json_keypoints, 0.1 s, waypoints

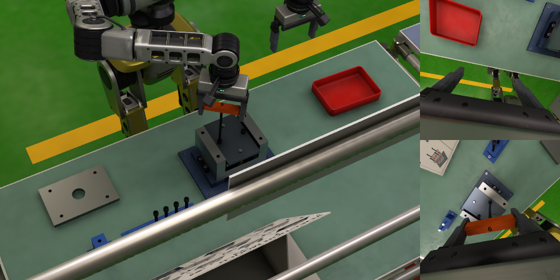R 488 -95 1156, 0 -1 -100, -70 -71 0, 89. L 370 221 1134, 0 0 -100, -11 -99 0, 110. Base. Camera 1295 -699 2374, -49 35 -80, 56 83 2
{"right": {"points": [487.8, -94.0, 1275.9, 526.2, -55.8, 1155.6, 449.4, -133.7, 1156.1]}, "left": {"points": [369.7, 221.4, 1253.5, 362.6, 156.5, 1133.7, 377.3, 285.6, 1133.4]}, "base": [0.0, 0.0, 0.000]}

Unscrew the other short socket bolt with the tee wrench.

{"right": {"points": [487.6, -94.3, 1276.4, 511.3, -51.1, 1156.2, 464.8, -139.1, 1156.6]}, "left": {"points": [369.9, 220.9, 1253.9, 363.4, 156.0, 1134.0, 376.7, 285.3, 1133.8]}, "base": [0.0, 0.0, 0.001]}
